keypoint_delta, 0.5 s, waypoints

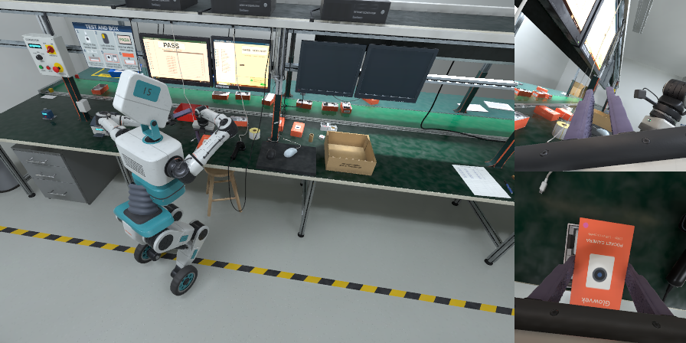R -308 983 1461, -1 98 20, 99 4 -13, 82. L -425 825 1599, 92 -36 14, -7 -51 -86, 22. Base. Camera 1838, 2 64 77, 100 -3 0

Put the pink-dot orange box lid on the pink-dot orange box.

R466515503500498501491501504 L500500500 B500500500
